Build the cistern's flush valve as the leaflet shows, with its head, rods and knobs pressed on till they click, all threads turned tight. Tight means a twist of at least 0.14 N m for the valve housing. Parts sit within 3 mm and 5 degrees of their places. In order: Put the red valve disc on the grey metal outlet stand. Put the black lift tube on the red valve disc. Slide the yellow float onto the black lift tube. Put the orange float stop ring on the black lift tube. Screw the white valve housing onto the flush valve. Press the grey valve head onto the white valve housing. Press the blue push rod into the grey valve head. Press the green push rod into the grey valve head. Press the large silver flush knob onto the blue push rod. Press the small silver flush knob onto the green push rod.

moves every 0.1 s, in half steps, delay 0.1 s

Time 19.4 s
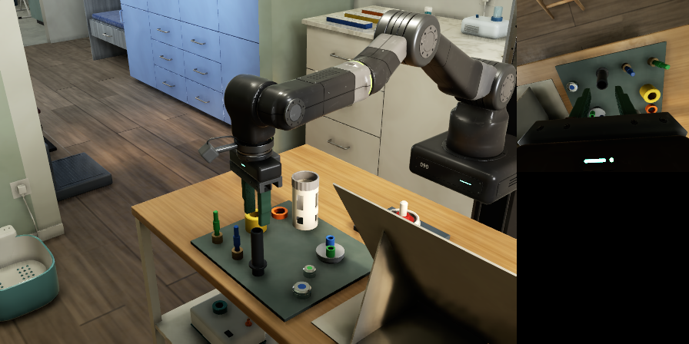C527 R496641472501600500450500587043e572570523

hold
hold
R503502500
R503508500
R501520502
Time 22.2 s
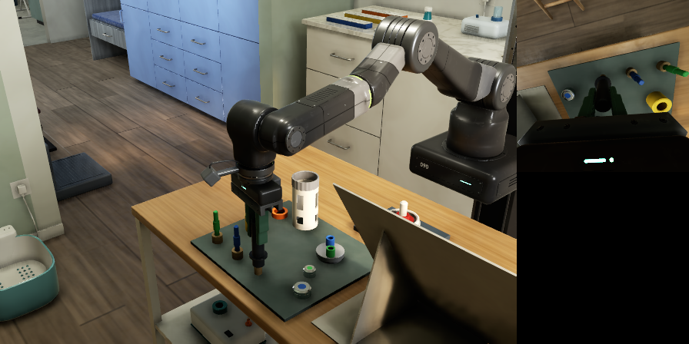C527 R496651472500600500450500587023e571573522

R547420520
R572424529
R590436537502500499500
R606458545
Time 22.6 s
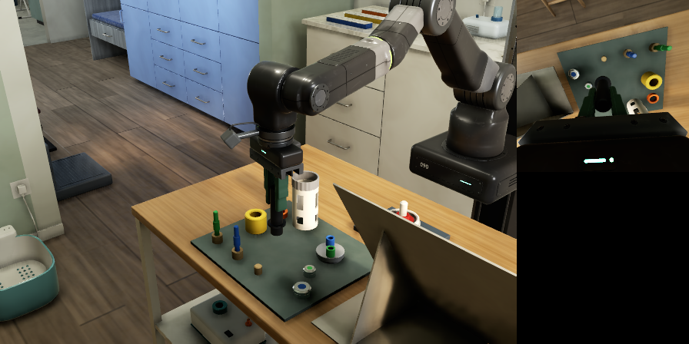C527 R507635476500600499450500587023e580556527

R616478548
R621490552
R624496552
R624502552
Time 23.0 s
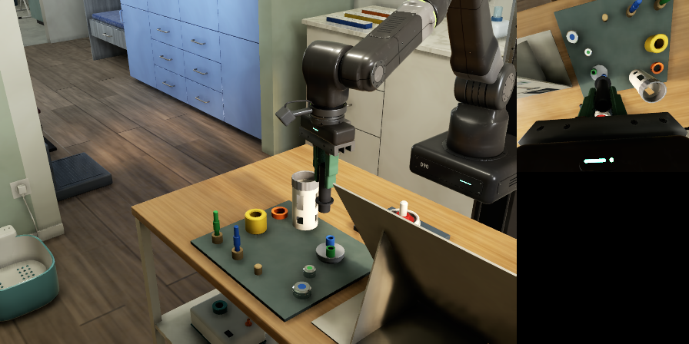C527 R532631487500600500450500587023e596535538

R621502552
R617502550
R610502547
R596504541
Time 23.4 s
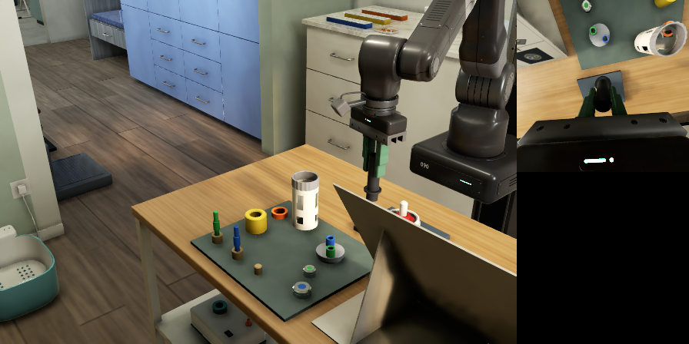C527 R557632498500600500450500587023e612522549

R580504533
R558502524
R536500515
R516498508
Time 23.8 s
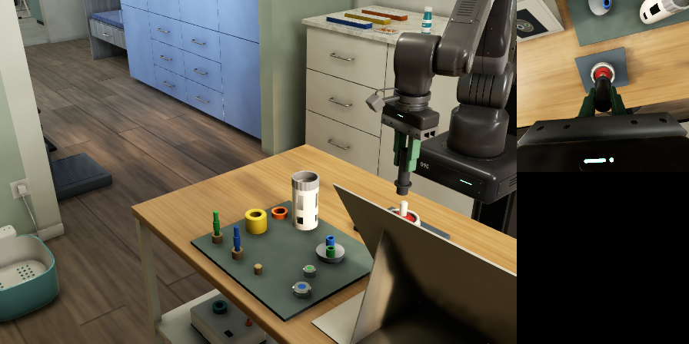C527 R573632504500600500450500587023e622517556

hold
hold
R501504502
R501510502
R500518503
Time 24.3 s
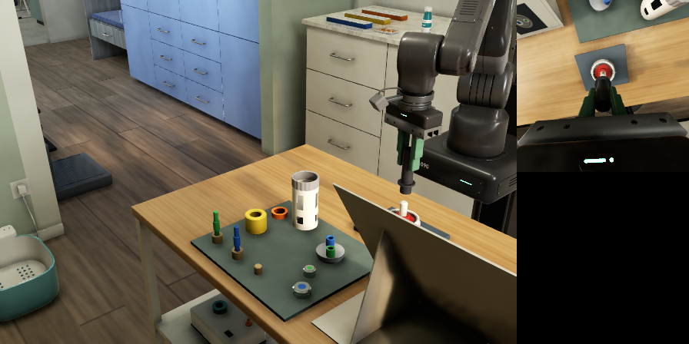C527 R574633504500600500450500587023e623516557

R500522503
R500522503
R500522500
R500526500
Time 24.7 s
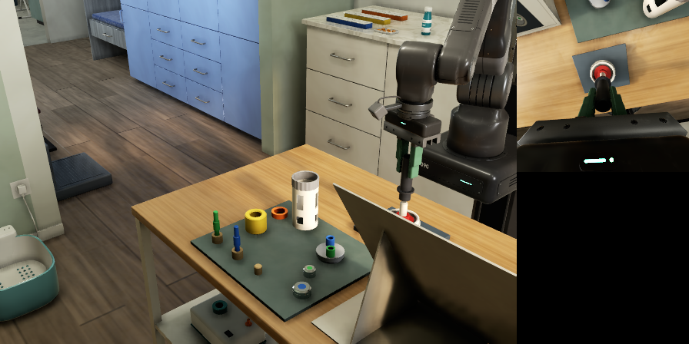C527 R574637505500600500450500587023e622517555

R501528502
R501528502
R501526502
R501520502
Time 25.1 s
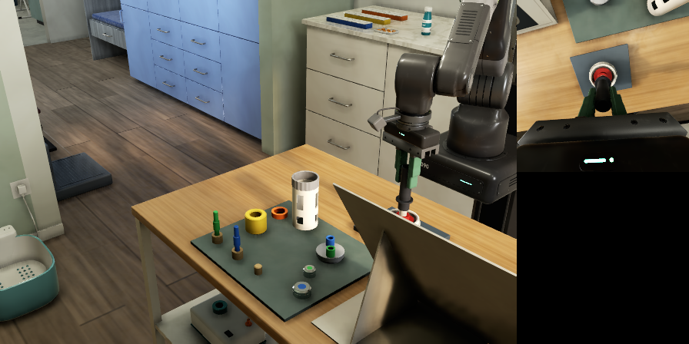C527 R573643505500600500450500587023e619519551

R501512502
hold
hold
R501502502500500500516
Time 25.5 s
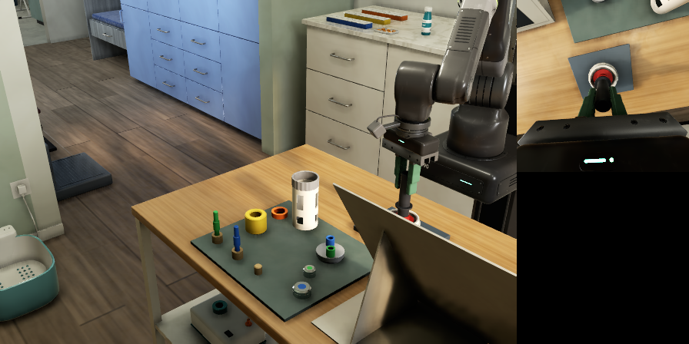C527 R573646504500600500450500587023e618520549

hold
hold
hold
hold
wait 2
